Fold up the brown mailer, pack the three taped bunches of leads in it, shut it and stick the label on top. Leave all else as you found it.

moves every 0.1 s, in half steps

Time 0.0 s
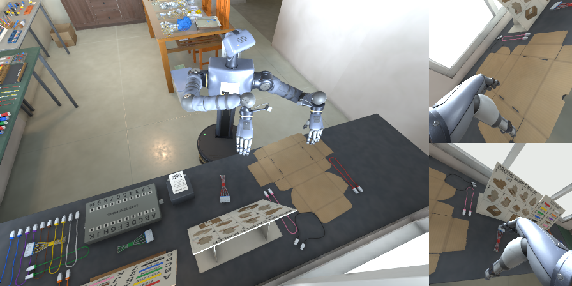C553 R544698396500600500496500400096t515488623i521606624m504606625r487607622l472604602e471674444 L642722434500600500504500600096t515512623i521394624m504394625r487393622l472396602e661724517

hold
R500496500 L500496500
R500488500e500488500 L500488500e500488500
R499478502e500476500 L500478500e500478500
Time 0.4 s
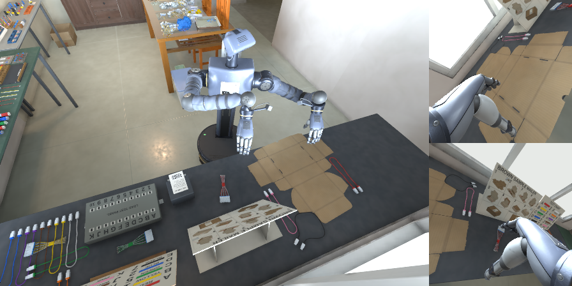C553 R544696396500600500496500400096t515488623i521606624m504606625r487607622l472604602e471673444 L643721433500600500504500600096t515512623i521394624m504394625r487393622l472396602e661723517

R499466502e500466500 L499466502e500468500
R499458502e500462500 L499458502e501460498
R500448500e502454501 L500448500e504450498
R500452500e502456501 L500452500e501454498
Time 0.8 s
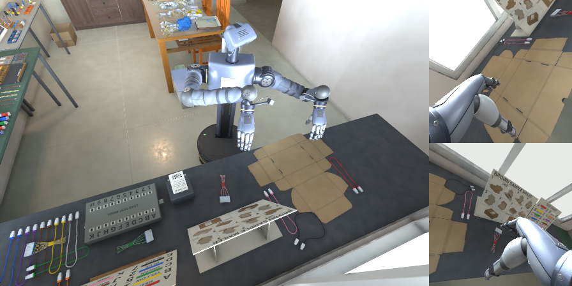C553 R544686396500600500496500400096t515488623i521606624m504606625r487607622l472604602e471665444 L642711434500600500504500600096t515512623i521394624m504394625r487393622l472396602e661715516

R500456500e500458500 L500456500e500458500
R500460500e500460500 L498460499e500460500
R500458500e500460500 L498458499e500458500
R500458500e500458500 L500456500e500458500
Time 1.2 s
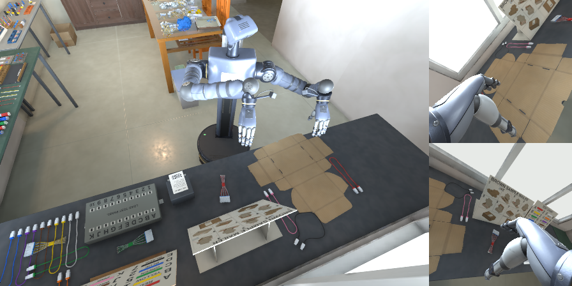C553 R544677396500600500496500400096t515488623i521606624m504606625r487607622l472604602e471656444 L642702433500600500504500600096t515512623i521394624m504394625r487393622l472396602e661706516

R500456500e500456500 L499456502e500456500
R499460502e498458499 L499460502e499460502
R499458502e498458499 L500458500e499458502
R498454499e500454500 L500454500e500454500
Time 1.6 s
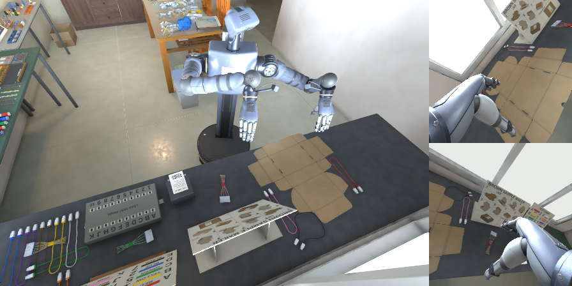C553 R544668396500600500496500400096t515488623i521606624m504606625r487607622l472604602e471647444 L642693434500600500504500600096t515512623i521394624m504394625r487393622l472396602e661696516

R498454499e500454500 L500454500e500454500
R500454500e500454500 L500454500e500456500
R500454500e500456500 L500454500e500456500
R500456500e500456500 L500456500e500456500
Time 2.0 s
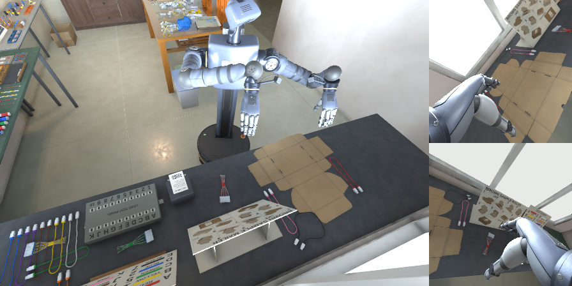C553 R544658396500600500496500400096t515488623i521606624m504606625r487607622l472604602e471637444 L642683434500600500504500600096t515512623i521394624m504394625r487393622l472396602e661687516

R500458500e500458500 L499458502e500458500
R499458502e500458500 L499458502e500458500
R499460502e498460499 L500460500e500460500
R500468500e498462499 L500466500e496464502
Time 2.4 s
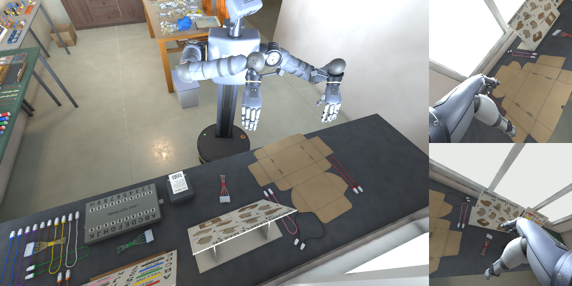C553 R544650396500600500496500400096t515488623i521606624m504606625r487607622l472604602e471628444 L643675434500600500504500600096t515512623i521394624m504394625r487393622l472396602e661678516

R500478500e497472498 L498478499e495476504
L498490499e498488503
hold
hold
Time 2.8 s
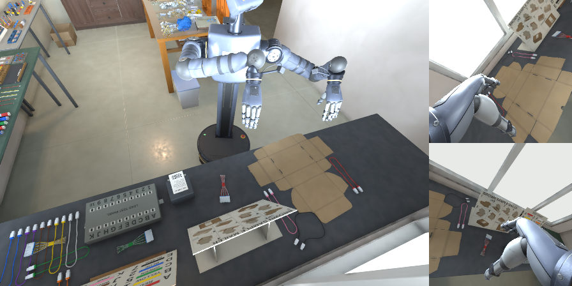C553 R544648396500600500496500400096t515488623i521606624m504606625r487607622l472604602e471625444 L642673433500600500504500600096t515512623i521394624m504394625r487393622l472396602e661674517

hold
hold
hold
B500500503
B500500510
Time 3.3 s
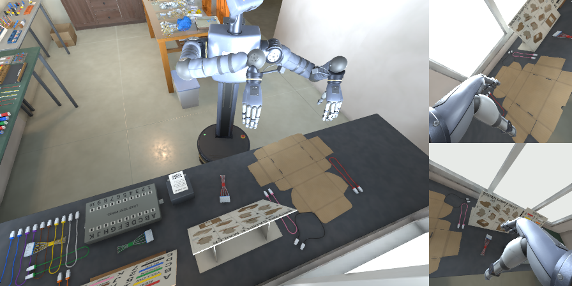C553 R545648396500600500497500400096t515488623i521606624m504606625r487607622l472604602e471624444 L643673434500600500503500600096t515512623i521394624m504394625r487393622l472396602e661674517

B500500520
R502498501 L502500504 B500500530
B500500538
R503498502 B500500546
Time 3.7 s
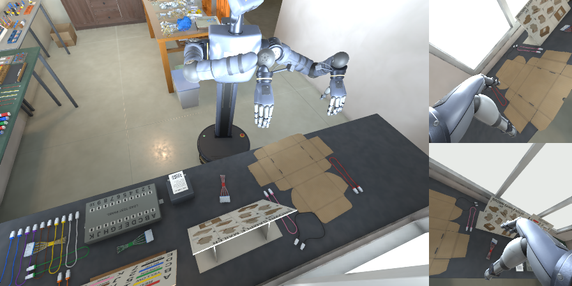C553 R558648398500600500506500400096t515488623i521606624m504606625r487607622l472604602e479624439 L652673445500600500494500600096t515512623i521394624m504394625r487393622l472396602e662675528

B500500553
B500500560
L502498501 B500500566
R502500501 B500500571
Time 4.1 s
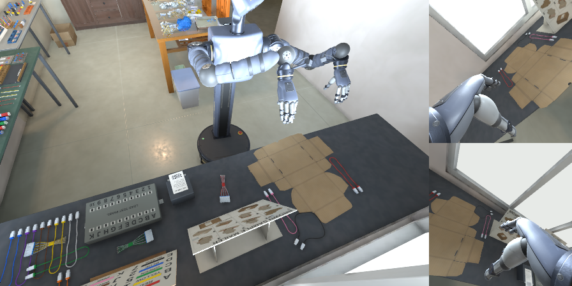C553 R584648405500600500524500403096t515488623i521606624m504606625r487607622l472604602e497624432 L668673469500600500476500597096t515512623i521394624m504394625r487393622l472396602e662675551

L501500503 B500500576
B500500579
B500500582
R499498502 L499498502 B500500584
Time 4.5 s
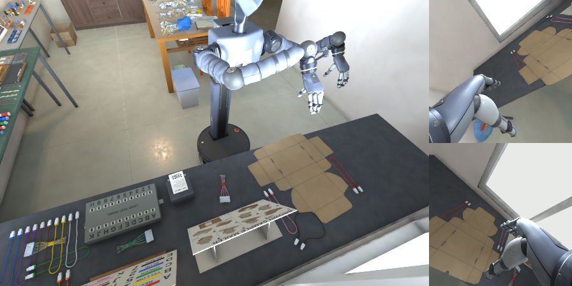C553 R614648422500600500546500411096t515488623i521606624m504606625r487607622l472604602e523624428 L681673504500600500454500589096t515512623i521394624m504394625r487393622l472396602e656675581

B500500584
B500500584
B500500582
B500500580
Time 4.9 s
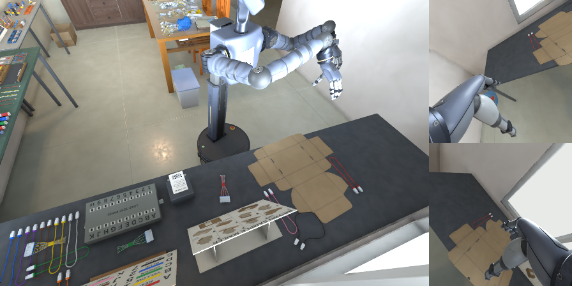C553 R640648447500600500567500425096t515488623i521606624m504606625r487607622l472604602e551624430 L685673542500600500434500575096t515512623i521394624m504394625r487393622l472396602e642675611

B500500576
B500500572
B500500567
B500500561
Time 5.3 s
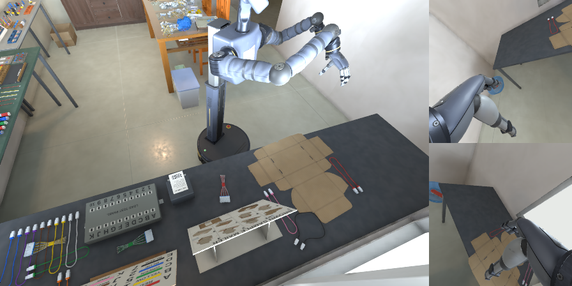C553 R657648472500600500581500441096t515488623i521606624m504606625r487607622l472604602e574624437 L681673575500600500419500559096t515512623i521394624m504394625r487393622l472396602e624675634

B500500554
L499498497 B500500547
R498500496 B500500539
B500500530
